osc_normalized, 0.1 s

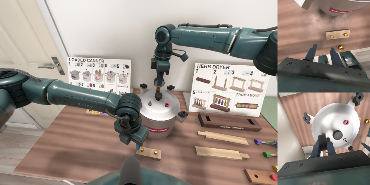R 549 -126 253, 0 0 -100, -100 8 0, 19. L 319 10 128, -1 0 -100, -56 -83 0, 45. Base. Camera 114 -4 568, 75 -4 -65, -6 -100 0

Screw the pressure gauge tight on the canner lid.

[0.000, 0.003, 0.000, 0.000, 0.000, -0.006, -0.08, 0.000, 0.000, 0.000, 0.000, 0.000, 0.000, 0.17, 0.000, 0.000, 0.000]
